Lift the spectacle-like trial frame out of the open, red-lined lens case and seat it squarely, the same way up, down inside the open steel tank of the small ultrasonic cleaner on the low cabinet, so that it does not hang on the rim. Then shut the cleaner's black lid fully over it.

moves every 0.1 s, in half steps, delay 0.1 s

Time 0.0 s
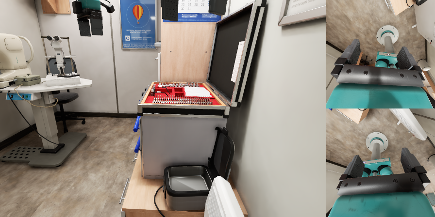C519 R512486338500600500570500429094 L433489423500600501570500429094

hold
L505504506501498499500
L513512515501494499500
L528526529503490497500
L541540544506484495500
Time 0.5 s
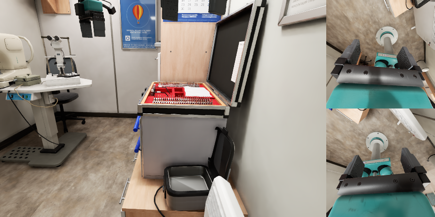C519 R512486337500600500570500429094 L435490426501600502572500431094

L551550554507480493500
L556552560507476493500
L560556562510476494500
L560556562510476494500
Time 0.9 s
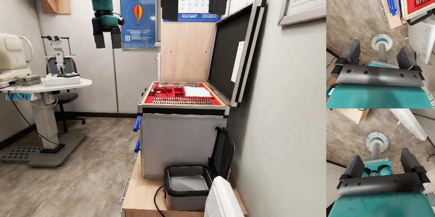C519 R512486337500600500570500429094 L446501438505600507582500443094

L559556563510476494500
L558556566510476494500
L560556564512476495500
L560556562512476495500
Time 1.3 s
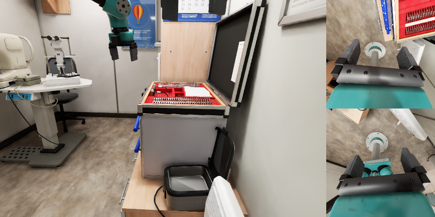C519 R512486338500600500570500429094 L459513451507599515591500459094

L560556564512476495500
L558556566512476495500
L560556564513476497500
L559556563513476497500
